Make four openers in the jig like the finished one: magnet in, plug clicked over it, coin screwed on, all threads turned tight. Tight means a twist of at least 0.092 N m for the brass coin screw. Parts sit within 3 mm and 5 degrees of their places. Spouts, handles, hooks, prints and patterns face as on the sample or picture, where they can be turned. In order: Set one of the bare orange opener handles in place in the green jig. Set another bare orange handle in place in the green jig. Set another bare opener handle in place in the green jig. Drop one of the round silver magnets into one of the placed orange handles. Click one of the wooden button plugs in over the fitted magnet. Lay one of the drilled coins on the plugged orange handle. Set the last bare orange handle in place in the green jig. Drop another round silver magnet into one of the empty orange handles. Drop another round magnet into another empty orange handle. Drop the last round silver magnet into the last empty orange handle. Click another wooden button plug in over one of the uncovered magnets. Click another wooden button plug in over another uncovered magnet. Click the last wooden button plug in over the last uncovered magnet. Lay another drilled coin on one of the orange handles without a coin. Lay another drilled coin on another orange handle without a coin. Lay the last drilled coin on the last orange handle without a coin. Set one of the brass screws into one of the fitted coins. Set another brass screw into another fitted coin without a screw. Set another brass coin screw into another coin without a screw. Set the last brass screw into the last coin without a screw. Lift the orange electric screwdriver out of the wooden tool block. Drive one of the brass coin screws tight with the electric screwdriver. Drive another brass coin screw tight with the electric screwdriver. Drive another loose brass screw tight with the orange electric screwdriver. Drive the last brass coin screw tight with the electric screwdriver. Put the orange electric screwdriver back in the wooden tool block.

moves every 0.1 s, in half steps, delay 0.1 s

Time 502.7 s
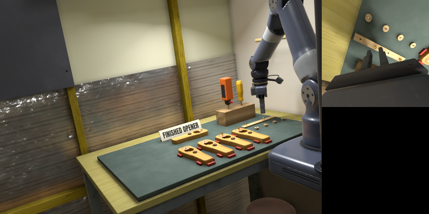C511 R609589589500600500470501405022e618472528

R501516498
R501524498
R502528499
R502522501
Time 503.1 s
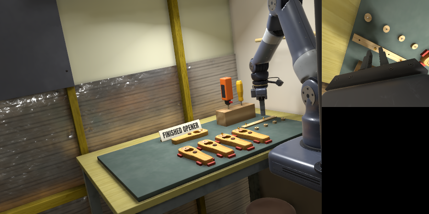C511 R609592589500600500470501405022e617473531

R501512498
R501506498
R500504500
hold
